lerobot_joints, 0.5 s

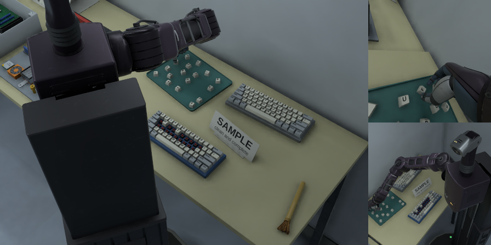R joints 56 50 -101 65 29 -33 91, 531 -376 34, 0 0 -100, 88 -47 0, 11, tips 12 23 104, 12 56 105, 5 36 62, -8 34 56, -18 33 50. Torso joints 809. Base. Camera -781 -10 1260, 62 -18 -76, -31 -95 -2
{"j1.pos": 56.1, "j2.pos": 49.6, "j3.pos": -101.2, "j4.pos": 64.9, "j5.pos": 28.9, "j6.pos": -33.3, "j7.pos": 91.4, "grip.pos": 13, "thumb_x.pos": 12.4, "thumb_y.pos": 22.8, "thumb_z.pos": 104.3, "index_x.pos": 12.4, "index_y.pos": 56.0, "index_z.pos": 105.5, "middle_x.pos": 5.2, "middle_y.pos": 36.4, "middle_z.pos": 61.8, "ring_x.pos": -8.2, "ring_y.pos": 33.5, "ring_z.pos": 55.6, "little_x.pos": -18.0, "little_y.pos": 33.0, "little_z.pos": 50.1, "t1.pos": 809.1, "forward.pos": 0.0, "left.pos": 0.0, "turn_left.pos": 0.0}

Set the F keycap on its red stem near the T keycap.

{"j1.pos": 55.6, "j2.pos": 47.1, "j3.pos": -103.4, "j4.pos": 60.7, "j5.pos": 28.4, "j6.pos": -30.7, "j7.pos": 93.6, "grip.pos": 14, "thumb_x.pos": 12.5, "thumb_y.pos": 22.6, "thumb_z.pos": 104.3, "index_x.pos": 12.2, "index_y.pos": 55.6, "index_z.pos": 105.4, "middle_x.pos": 5.1, "middle_y.pos": 36.5, "middle_z.pos": 62.0, "ring_x.pos": -8.3, "ring_y.pos": 33.4, "ring_z.pos": 55.5, "little_x.pos": -17.8, "little_y.pos": 32.6, "little_z.pos": 49.9, "t1.pos": 808.7, "forward.pos": -0.1, "left.pos": 0.0, "turn_left.pos": 0.0}
